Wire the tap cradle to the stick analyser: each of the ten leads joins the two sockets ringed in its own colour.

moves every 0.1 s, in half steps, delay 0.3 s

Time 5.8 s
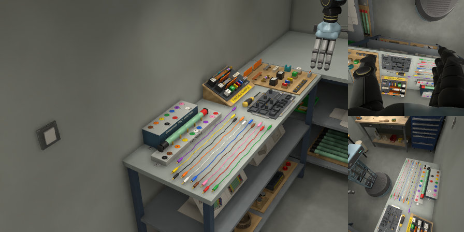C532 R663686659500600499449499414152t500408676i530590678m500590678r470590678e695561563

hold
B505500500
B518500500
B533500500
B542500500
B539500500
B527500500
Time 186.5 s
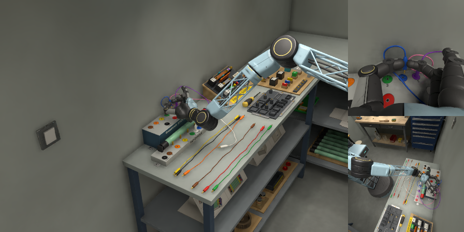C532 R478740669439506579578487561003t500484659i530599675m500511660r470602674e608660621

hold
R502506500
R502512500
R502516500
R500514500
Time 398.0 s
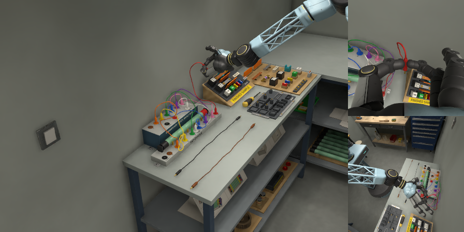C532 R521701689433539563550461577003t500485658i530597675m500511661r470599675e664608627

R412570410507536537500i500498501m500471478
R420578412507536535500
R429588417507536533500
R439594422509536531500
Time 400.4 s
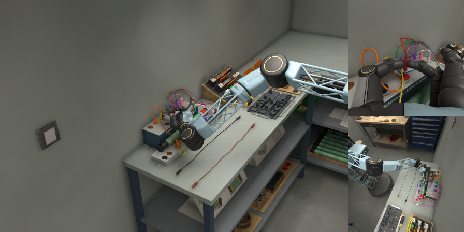C532 R483740652472501596596500528003t500485658i530595676m500511661r470596676e596677613

R500508498
R500508498
R500508500
R500508500
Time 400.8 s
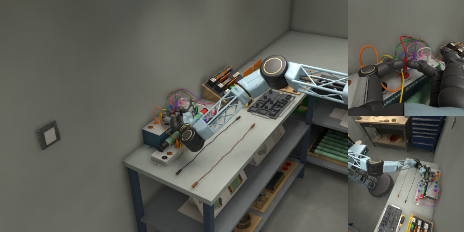C532 R483743653472501596596500528003t500485658i530595676m500511661r470596676e596679612

hold
hold
hold
hold
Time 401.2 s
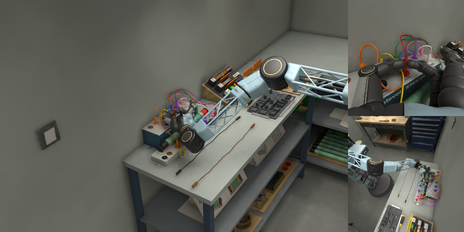C532 R483744652471501596596500529003t500485658i530595676m500512661r470596676e596680612

R500506500
R500512500
R500522500
R500532500
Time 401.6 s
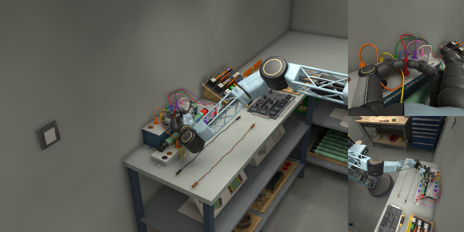C532 R483745652471501596596500529003t500485658i530595676m500512661r470596676e596680612

R500530500
R502530498
hold
R500522500
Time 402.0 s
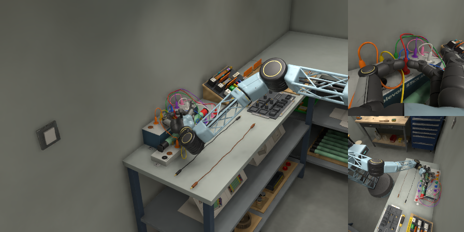C532 R483747652471501596596500529003t500485658i530595676m500512661r470596676e595681612

hold
hold
hold
R502510500
R502500500
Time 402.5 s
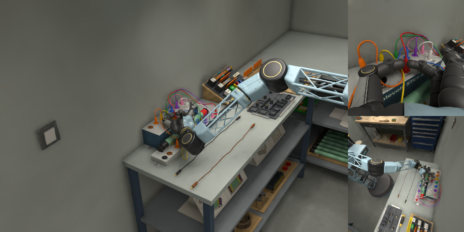C532 R483748652471502596596500529003t500485658i530595676m500512661r470595676e595682611

R502498500
hold
hold
Rt500517489i500503499m500473481r500502498
R500500500t500508494i500514493m500486490r500514492
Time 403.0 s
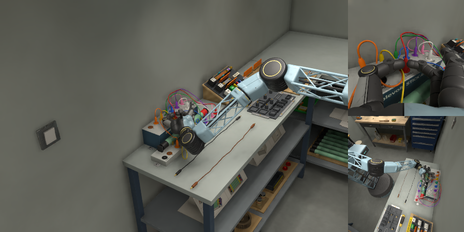C532 R483747652471502596596499529003t500485658i530595676m500512661r470595676e596681612

Rt500497499i500523486m500502497r500517491
Rt500493500i500522485m500508499r500521487
Rt500492501i500515489m500509500r500518486
Rt500493501i500509492r500518485
Rt500495501i500505496m500503501r500514487
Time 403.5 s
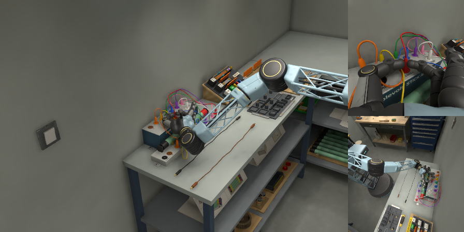C532 R483747652472502596596499528004t500485657i530608670m500512660r470607671e595681612

Rr500510490
Rm500499500
Rm500499500r500502498
R502504498r500501500
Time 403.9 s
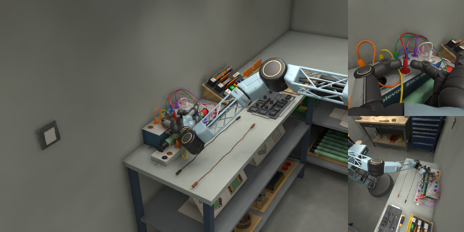C532 R483747653472502596596499528020t500477658i530624658m500520660r470627655e595681612

R502504496r500499501
R503502494t500501500r500497503
R503496488
R503486484t500502500
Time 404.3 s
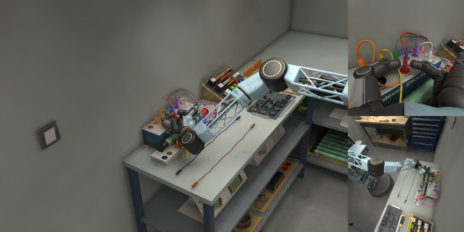C532 R483747653472502596596499528020t500476658i530625657m500520660r470631651e596681612

R504470480r500502498
R506452478
R506438478r500502498
R506434480r500501499e509462509
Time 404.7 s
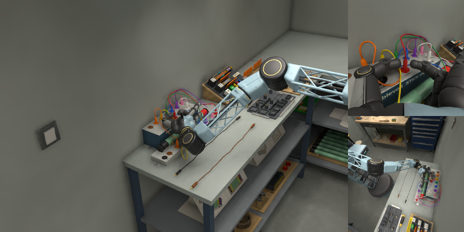C532 R484745650471502596596499529019t500477658i530625657m500520660r470625657e596680612

R508434481e511460509
R508452483r500500499
R503474490
Rr500502498
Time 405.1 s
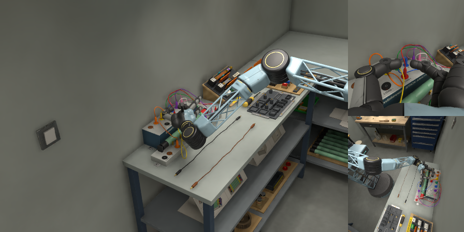C532 R485733646471501596596500529019t500477658i530625657m500520660r470625657e597672613

Rr500503497
Rr500503497
Rr500504496
hold
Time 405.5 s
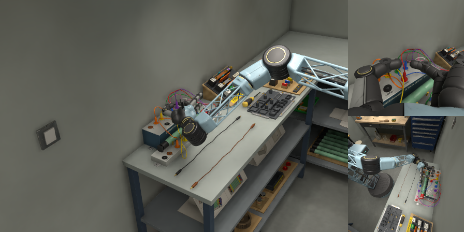C532 R485729644471501596596500529019t500477658i530625657m500520660r470622660e598668614

R506492501498500496500t500501500r500503497
R518476502495500486500r500503497
R538470505490498473500
R560478507486496459500r500503497
R574492509483494448500
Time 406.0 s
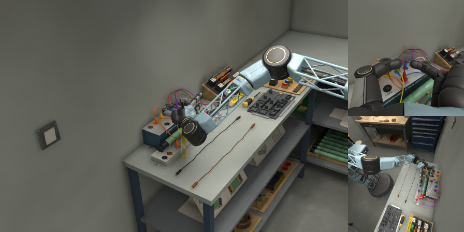C532 R486728644471502596596499529018t500478658i530625657m500520660r470621660e598667614

R577502509481492444500r500503497
R577510509481488444500r500503497e571432535
R577514509481486446500r500503497e572436531
R577516509481484446500r500503497e570440526
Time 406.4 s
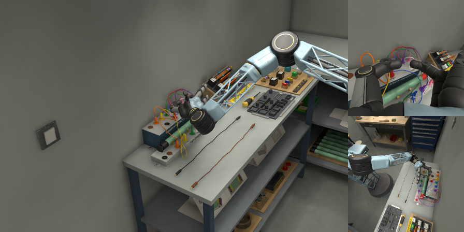C532 R496724645471517594592477532018t500478658i530625657m500520660r470619662e608653620

R576516509479482448500e570442522
R573520511479478448500r500505496e572444521
R573522511478476450500r500506495e573448519
R574524509478474452500r500506495e573452517
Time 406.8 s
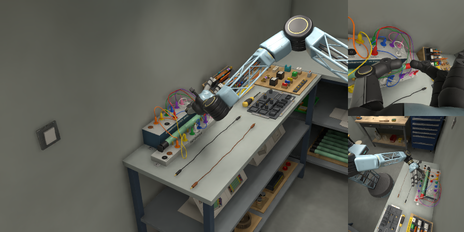C532 R512727647472539588573449546018t500478658i530625657m500520660r470616664e622640626

R574524509478472454500r500505496e575456515
R573526511478468456500r500505496e573460513
R571526511478466456500r500504496e571464511
R571528511476464458500e569472510
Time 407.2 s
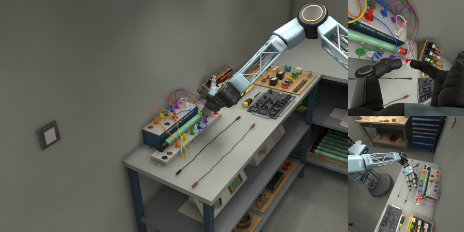C532 R527732648475559577543436564018t500478658i530625657m500520660r470619662e636630630

R569528510476464460500r500503497e569476510
R571530511475462464500r500503497e567484512
R569532510475460466500e567492514
R569532510475458468500e565502516
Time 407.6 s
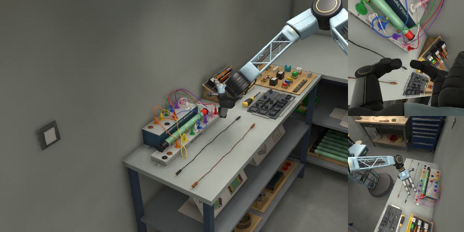C532 R541738649479576561506439579018t500478658i530625657m500520660r470621660e650622632

R567534510474456472500r500503497e563512518
R565534510474456474500e562522522
R563536510474456476500r500503497
R561538510472456477500r500503497
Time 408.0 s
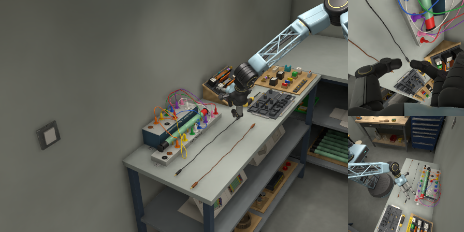C532 R556744651485589542469455584018t500478658i530625657m500520660r470620661e663620635

R559542509472454481500r500503497
R555540509473456486500r500506494
R548538506479464488500
R534534503485474493500
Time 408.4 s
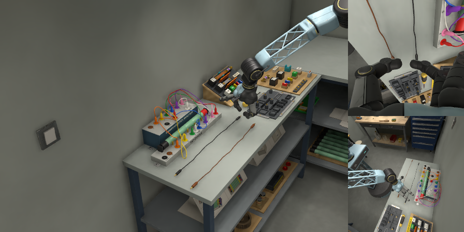C532 R569752652491597521438477575018t500478658i530625657m500520660r470618663e675626639

R520530502490486495500
R514524501
R506514501
hold
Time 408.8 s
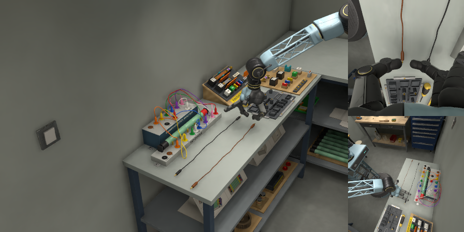C532 R578760653495600505419493558018t500478658i530625657m500520660r470619662e684636644

hold
hold
hold
R500514500
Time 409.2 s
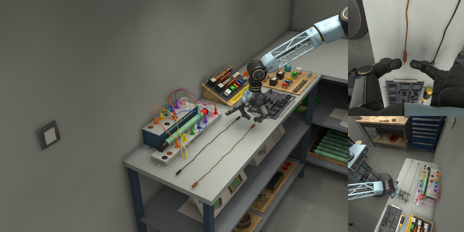C532 R580763654496600503418495557018t500478658i530625657m500520660r470619662e685639644

R500528502
R500542502
R500544504
R500540502e495528508
R502530502e497524506
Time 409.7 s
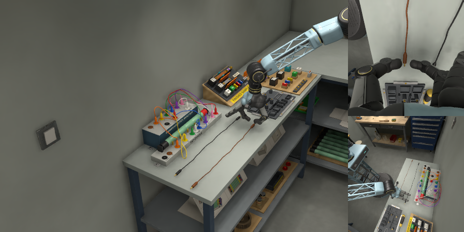C532 R580767654496600502418495557018t500478658i530625657m500520660r470619662e684640645

R500518498
R500510498
hold
R500504500
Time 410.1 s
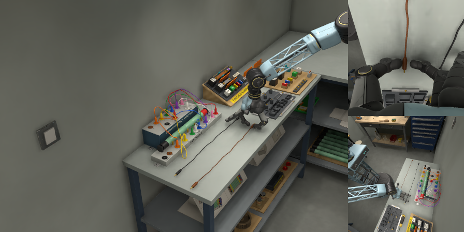C532 R580774654496600502418495557018t500478658i530625657m500520660r470619662e683646646

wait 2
R498500500t500501500m500498500
R498496500t500504500m500495500
Rm500495500
R500496500t500504500m500495500
Rt500504500m500495500
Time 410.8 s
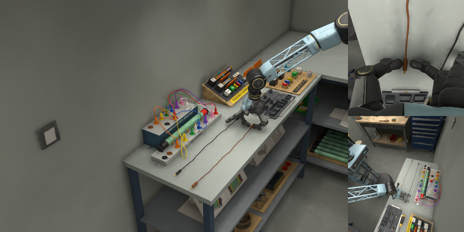C532 R580775654496600502418495557016t500479658i530625657m500519660r470619662e682646647

Rm500495500
Rt500504500m500495500
Rt500505497i500498502m500490494r500504496
R500492500t500504497i500496504m500491494r500502498
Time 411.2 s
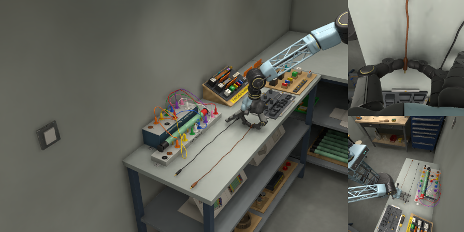C532 R580774654496600503418495557006t500484658i530625657m500513660r470619662e683646646

R500482500t500504498i500495504m500493496r500501499
R500464500
R502454500t500505498i500497502m500492496
R502466500t500505497i500495504r500503498
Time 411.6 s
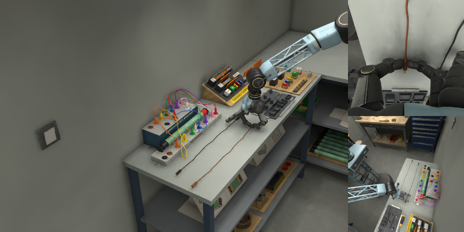C532 R580773654496600503418495557003t500484658i530622659m500511660r470617664e683646646

R500486500
Rt500506497i500496503m500490495r500502498
hold
Rt500507496i500498502m500489493r500499501
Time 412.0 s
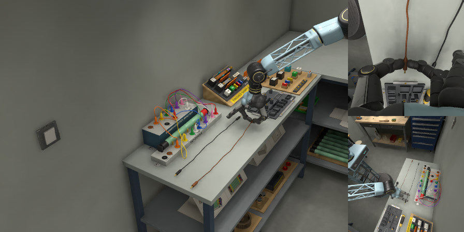C532 R580766654496600503418495557003t500484658i530617663m500511661r470617664e684641645

Ri500498501m500488493r500496503
R492486495504506500500
R483468490510514503500t500508495i500501499m500486492r500499501
R466456479516526505500t500509495i500498501r500498501
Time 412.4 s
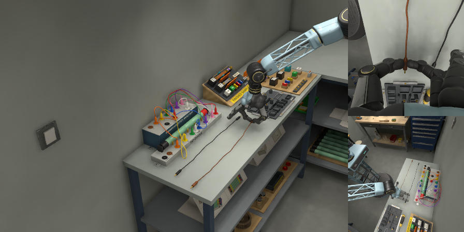C532 R580766654496600503418495557003t500484658i530614666m500511661r470618663e684641645

R451458469521536508500m500485491r500498501
R439464466525542512500e434444474
R433470464527542514500t500510494i500497502m500484490r500497502e428454473
R437474464525542516500t500511494m500483490r500495503
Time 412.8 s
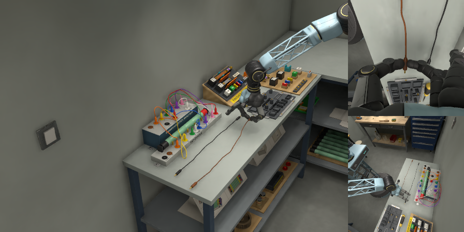C532 R576760652494599511426489567003t500485658i530612667m500511661r470613666e681635643

R435478462524542518500i500497502m500482489e428486479
R431480462524542520500e427498483
R429482459524542522500t500512493i500498501m500481488r500497502e417504480
R425482459526542526500i500498501m500480487e410502476
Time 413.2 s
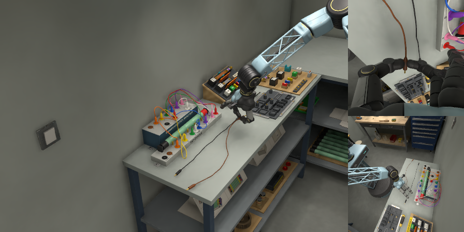C532 R563754645491595530451470582003t500485658i530608669m500511661r470609669e667625637

R424484457526540528500e406510473
R425486459525540530500t500513492i500498501m500478486r500498501e404518471
R425490459525540532500e402526469
R426492457525538534500t500514491i500497502m500477485r500497501e401532465
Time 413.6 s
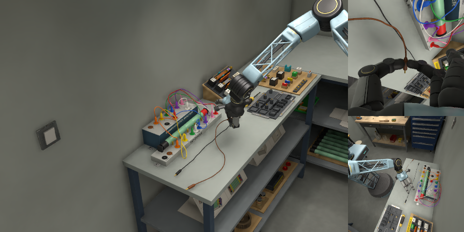C532 R548750637488587549483450585003t500485658i530606670m500511661r470606671e650625633

R424492457525534536500e403536463
R426492457525534538500t500515490i500497502m500476483r500498501e403542459
R426494457524532540500e405548457
R423496459522530542500i500498501m500475482r500498502
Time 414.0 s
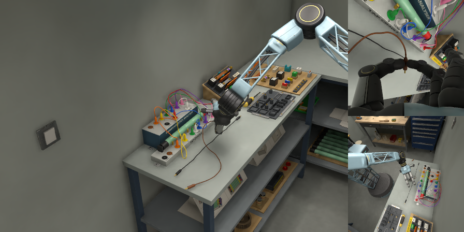C532 R533748629485574566519437575003t500485658i530604672m500511661r470603672e631630627

R423498459522528544500
R425498459524526544500t500516489i500497501m500474481r500497502
R426500457524522546500
R425502459524520546500t500517489i500498501m500472480e419568438
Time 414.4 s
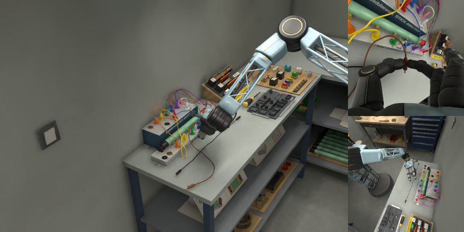C532 R517746621483558580552437557003t500485658i530601673m500511661r470602673e612639619

R425504459524518548500e424572435
R423508459524516548500t500518488i500498501m500471479r500498501e428578431
R424510457524514550500
R425512459522510550500i500497501m500471478r500497501
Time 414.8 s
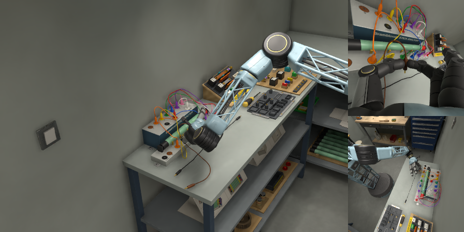C532 R502746613482539590579451537003t500485658i530598674m500511661r470599675e595651607

R425518461521508552500
R431524464522506548500
R445528469518502540500r500498500
R462526478514500527500
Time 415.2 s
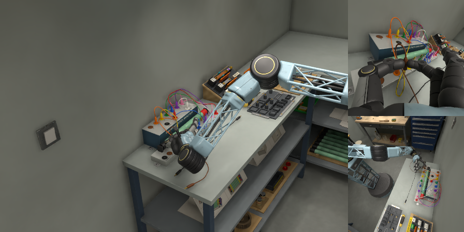C532 R486748605482519597595477522003t500485658i530596675m500511661r470597676e580667592

R479526492507498515500
R488522497
R496512500
R500504500
